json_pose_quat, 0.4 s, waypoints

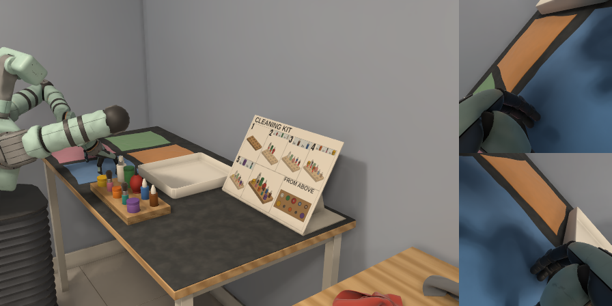R 463 -71 814, 0 0 -100, 100 -5 0, 49, tips 13 8 105, 17 70 106, 4 70 105. L 474 127 818, 0 0 -100, -100 5 0, 50, tips 13 -8 105, 18 -70 105, 3 -70 105. Base. Camera -101 -1718 1461, 54 78 -32, 82 -57 0
{"right": {"position": [0.463, -0.071, 0.814], "rotation": [0.001, -0.725, -0.689, 0.001], "gripper": 0.049, "thumb": [0.013, 0.008, 0.105], "index": [0.017, 0.070, 0.106], "middle": [0.004, 0.070, 0.105]}, "left": {"position": [0.474, 0.127, 0.818], "rotation": [0.000, -0.689, 0.724, 0.001], "gripper": 0.050, "thumb": [0.013, -0.008, 0.105], "index": [0.018, -0.070, 0.105], "middle": [0.003, -0.070, 0.105]}, "base": [0.000, 0.000, 0.000]}

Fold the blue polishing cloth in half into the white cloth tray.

{"right": {"position": [0.463, -0.070, 0.809], "gripper": 0.050, "index": [0.018, 0.070, 0.106]}, "left": {"position": [0.474, 0.127, 0.815], "thumb": [0.012, -0.008, 0.105], "index": [0.017, -0.071, 0.105]}}
